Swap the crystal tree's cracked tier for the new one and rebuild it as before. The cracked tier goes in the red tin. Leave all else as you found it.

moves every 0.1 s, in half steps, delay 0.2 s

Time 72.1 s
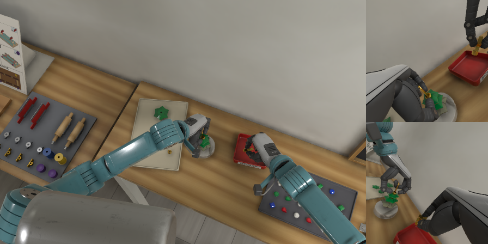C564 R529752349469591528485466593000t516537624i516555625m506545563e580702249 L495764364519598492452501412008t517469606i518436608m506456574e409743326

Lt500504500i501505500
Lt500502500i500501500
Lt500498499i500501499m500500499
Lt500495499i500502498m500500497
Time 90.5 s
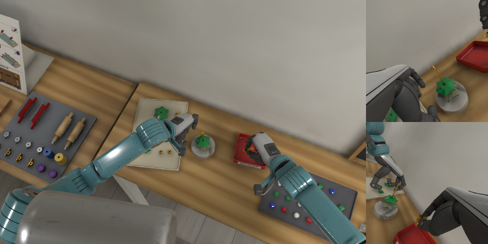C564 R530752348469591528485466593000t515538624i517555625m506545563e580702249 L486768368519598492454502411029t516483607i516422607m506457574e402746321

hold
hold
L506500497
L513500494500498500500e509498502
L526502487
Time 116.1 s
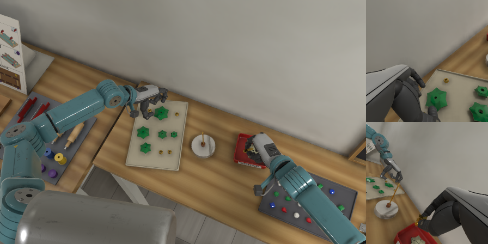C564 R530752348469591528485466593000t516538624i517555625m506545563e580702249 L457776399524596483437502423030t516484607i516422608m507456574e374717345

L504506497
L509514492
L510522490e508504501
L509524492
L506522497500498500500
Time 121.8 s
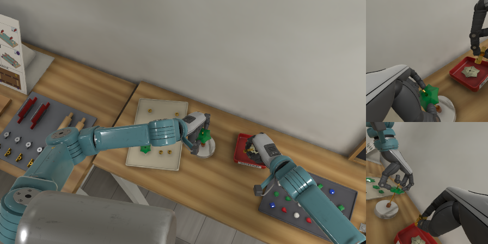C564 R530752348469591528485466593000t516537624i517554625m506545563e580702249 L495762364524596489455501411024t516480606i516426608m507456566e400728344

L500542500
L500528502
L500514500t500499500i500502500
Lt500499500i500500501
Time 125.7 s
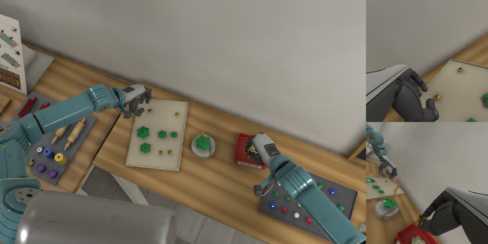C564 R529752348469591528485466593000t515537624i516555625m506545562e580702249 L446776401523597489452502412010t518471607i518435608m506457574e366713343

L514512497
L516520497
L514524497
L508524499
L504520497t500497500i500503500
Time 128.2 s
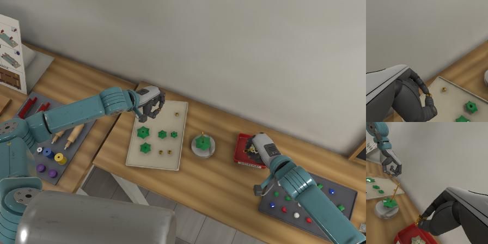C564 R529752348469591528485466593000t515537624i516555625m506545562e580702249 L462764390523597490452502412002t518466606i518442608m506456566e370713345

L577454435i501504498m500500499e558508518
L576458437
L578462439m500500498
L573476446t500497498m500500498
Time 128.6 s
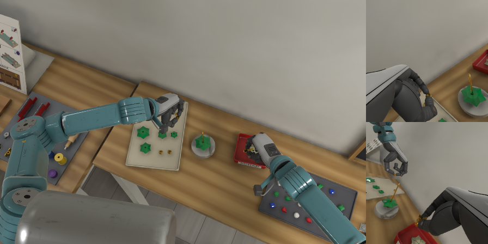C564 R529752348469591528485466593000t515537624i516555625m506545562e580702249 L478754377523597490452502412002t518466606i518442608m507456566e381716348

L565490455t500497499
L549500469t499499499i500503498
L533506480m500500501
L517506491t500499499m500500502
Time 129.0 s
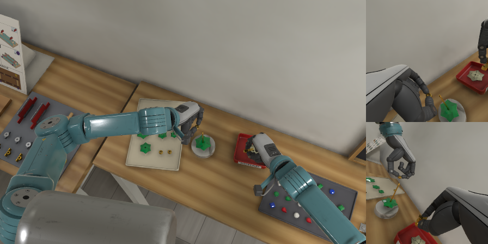C564 R530752348469591528485466593000t515537624i516555625m506545562e580702249 L492750366523597489452502412002t518466606i519442608m507456564e395719350

hold
L502500500
L500500500
hold
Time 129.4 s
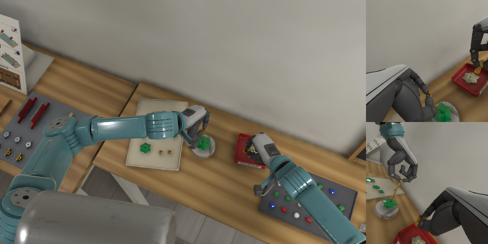C564 R529752348469591528485466593000t515537624i516555625m506545562e580702249 L495751364523597489452502412002t518467606i518442608m507456566e400720350

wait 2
L498506500
L498512500
L498516502
Rt502509497 L498518502
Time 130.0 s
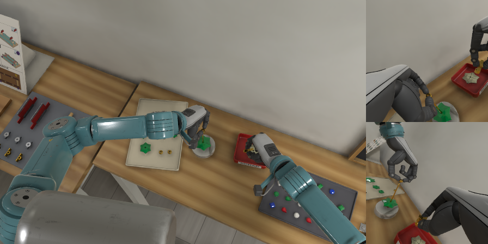C564 R529752348469591528485466593000t515537624i516555625m506545562e580702249 L495751364523597489452502412002t518467606i518442608m507456566e400721350

L498524502
L500532500e495506497
L500548500
L500560500
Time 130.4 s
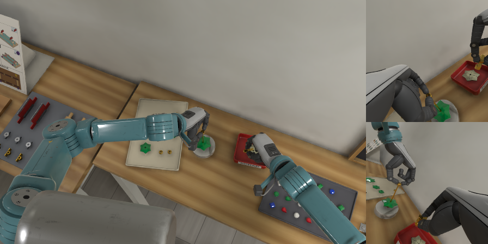C564 R529752348469591528485466593000t515538624i516555625m506545562e580702249 L495755365523597489452502412002t518467606i518442608m507456566e399722349

L500564500
L500556500
L500540500
L500526500i500502499m500500501
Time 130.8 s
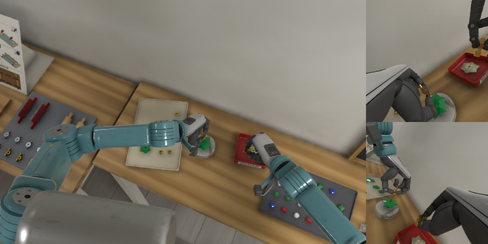C564 R529752348469591528485466593000t516538624i516555625m506545562e580702249 L495766365523597489452502412002t518467606i518442608m507456566e398726346

L500512500t500499500i500501500
Lt500501500i500499500m500500499
Lt500502500i500498500m500500499
Lt500503500i500497500
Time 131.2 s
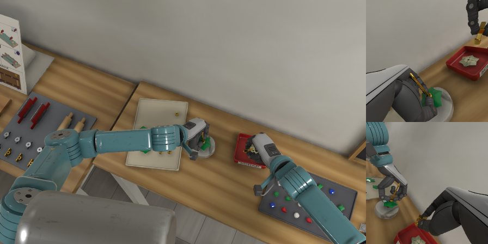C564 R529752348469591528485466593000t516538624i516555625m506545562e580702249 L495772365523597489452502412002t518466606i518442608m507456566e398728344

Lt500504500i499494500m500501504
Lt499502500m500500506
Lm500500506
L500494500m500500505
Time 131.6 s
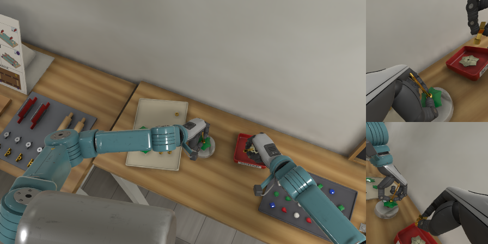C564 R529752348469591528485466593000t516538624i516555625m506545562e580702249 L495772365523597489452502412007t518469606i518439608m507456566e398728344

L498486500
L491480506
L476480515
L455484522t500506500i500495500m500500501
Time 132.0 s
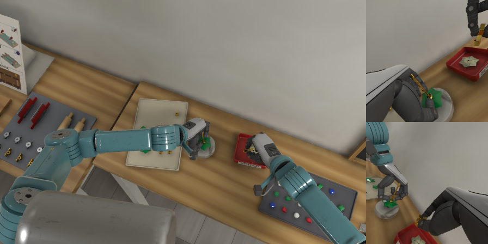C564 R529752348469591528485466593000t516538624i516555625m506545562e580702249 L495771365523597489452502412009t517470606i518436608m507456573e398728344

L434492530t499511501i499489500e436474508
L416502532t498512501i499488500
L402510530500498502500t499509501
L397518525501498504500t499504500
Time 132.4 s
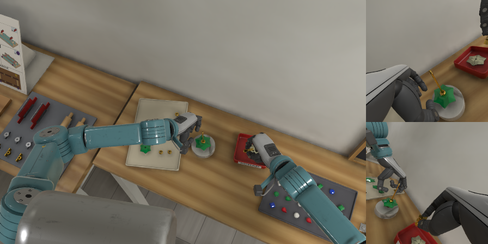C564 R530752348469591528485466593000t516538624i516555625m506545562e580702249 L487768369523597489452502412016t517475607i517431608m507457574e390724346

L395520524
L396522521501500504500
L398522521503498504500
L408520519t501500500
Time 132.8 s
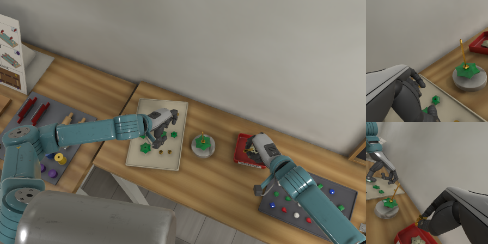C564 R529752348469591528485466593000t516538624i516555625m506545562e580702249 L466771374522597490453502412029t516483607i516423608m507457574e371718343

L421516515500500502500e450460485
L441512513500500502500e466466490
L463508509
L480504504500498502500
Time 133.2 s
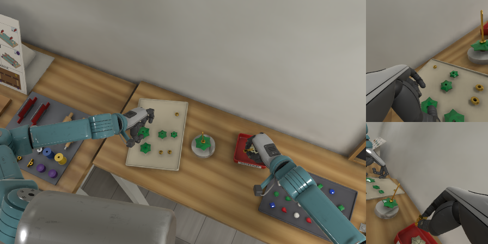C564 R529752348469591528485466593000t516538624i516555625m506545562e580702249 L446775378520598492454502411029t516483607i516423608m507457574e358710338

L490502502
L498500500
hold
hold
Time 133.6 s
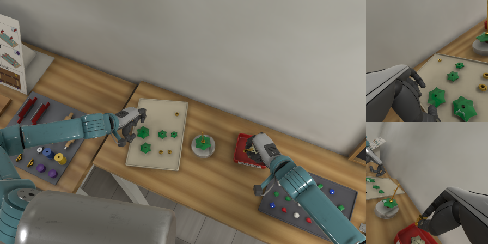C564 R530752348469591528485466593000t516538624i516555625m506545562e580702249 L441776380519598492454502411029t516483607i516423608m507457574e355707337

L506506499
L512512498
L516520497
L516524497
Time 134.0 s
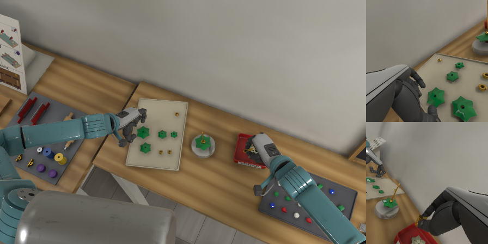C564 R529752348469591528485466593000t516538624i516555625m506545562e580702249 L442777379519598492454502411029t516483607i516423608m507457574e355708337

L510524498
L504520499t500496499i500503499
L500512500t500494500i500505500
L500506500t500494499i500505500
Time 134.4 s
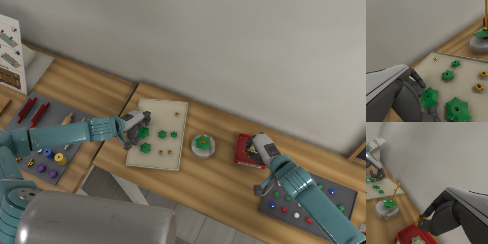C564 R529752348469591528485466593000t516538624i516555625m506545562e580702249 L444781379519598492454502411029t516483607i516423608m507457574e358712337

Li500505500
Li501505500
Lt500502500i500501499
Lt500499500i500503499m500500498
Lt500496499i501504498m500500497
Lm500500497
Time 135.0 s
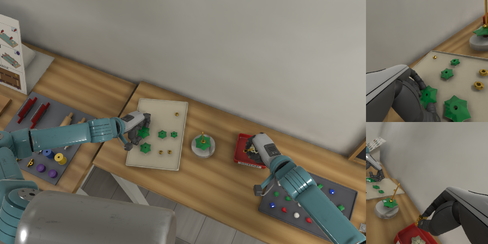C564 R529752348469591528485466593000t516538624i516555625m506545562e580702249 L444782379519598492454502411021t516479606i517429608m507457574e358713337

Lt501494499i501506499m500500497
L500496500m500500497
L500488500m500500497
L502474500i501506498m500500497
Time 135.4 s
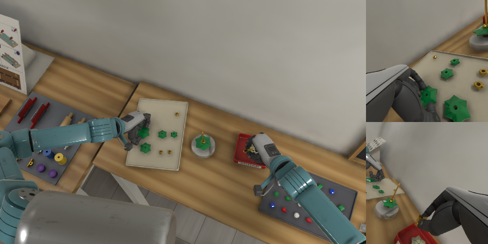C564 R529752348469591528485466593000t516538624i516555625m506545562e580702249 L444783379519598492454502411020t516478606i517430607m507456571e358713337

L506456499t500496499i500504499m500500497
L518442497t500498499i500503499m500500497
L537436491m500499498
Rt500509497 L561436487m500499500
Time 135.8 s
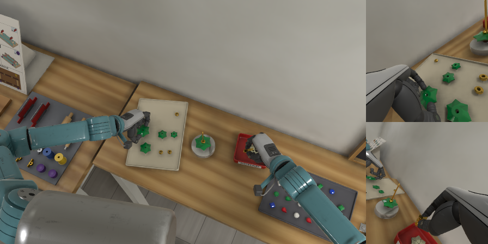C564 R529752348469591528485466593000t516538624i516555625m506545562e580702249 L444777379519598492454502411020t517478607i517430608m507456567e357710338

L578440482m500500501
L586444482e568520536
L588448480500498500500e576518537
L590448479
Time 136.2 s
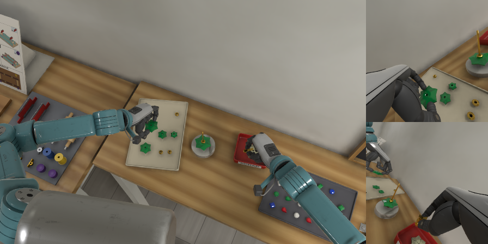C564 R529752348469591528485466593000t515538624i516555625m506545562e580702249 L456764376519598492454502411020t517478607i517430608m507456566e363712342

L590448479
L589456477
L588470471
L582486469
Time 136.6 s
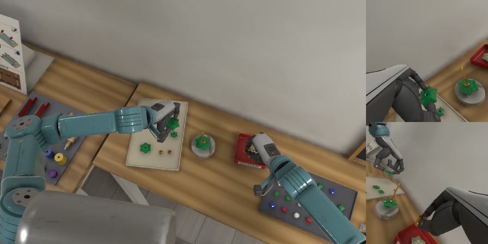C564 R529752348469591528485466593000t515538624i516555625m506545562e580702249 L474753372519598492455502411020t517478606i517429608m507456566e380715349

L568500471
L549506477e551506501
L530506484
L517502493
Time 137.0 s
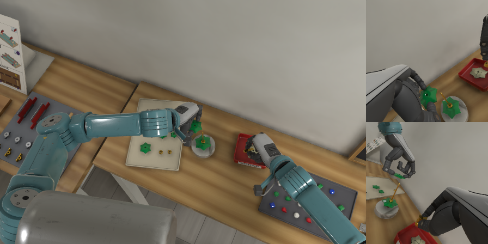C564 R530752348469591528485466593000t515538624i516555625m506545562e580702249 L491750366519598492455502411020t517478606i517429608m507456566e398718351

hold
hold
hold
hold
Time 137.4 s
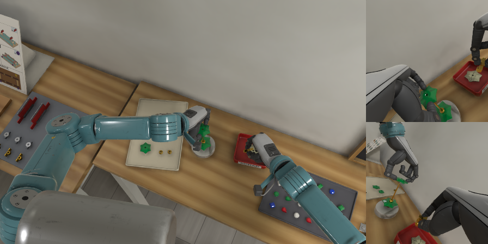C564 R529752348469591528485466593000t515538624i516555625m506545562e580702249 L495751364519598492455502411020t517478606i517429608m507456566e403719351

L500502500502500500500
L500504500504500499500
L500504498504500501500
L498504500506498501500
L500504500506500501500
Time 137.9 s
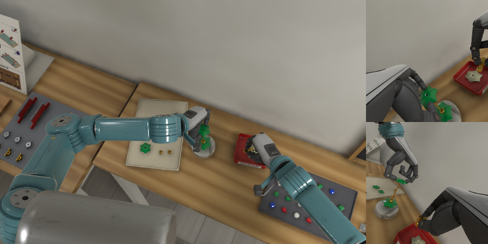C564 R529752348469591528485466593000t515538624i516555625m506545562e580702249 L495751364519598494455503411020t517478606i517429608m507456566e403719351

Rt502509497 L500506500506500501500
L500510500
L500516498
L500520500
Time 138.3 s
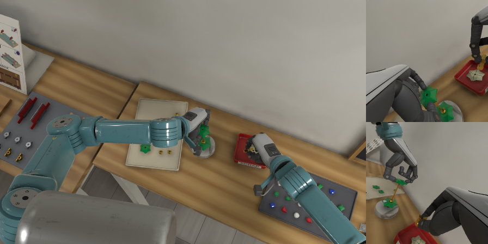C564 R529752348469591528485466593000t515538624i516555625m506545562e580702249 L495752364519598498455507411020t517478606i517429608m507456566e403720351

L500526500
L500540500
L500554500
L500560500
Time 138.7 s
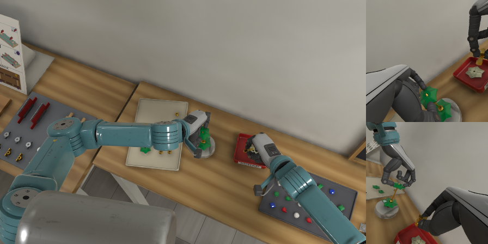C564 R529752348469591528485466593000t515538624i516555625m506545562e580702249 L495757364519598498456507411020t517478606i517429608m507456566e402721349

L498554500e496514489
L498540500
L500524500t499499500
L500510500i500501500
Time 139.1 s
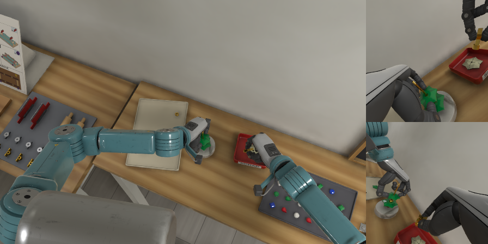C564 R530752348469591528485466593000t515538624i516555625m506545562e580702249 L495768364518598498455507411020t517478606i517429608m507456566e402725346

L500502500t500501500i500499500
Lt500501500i500498500
Lt500502500i500498500
Lt500503500i500497500
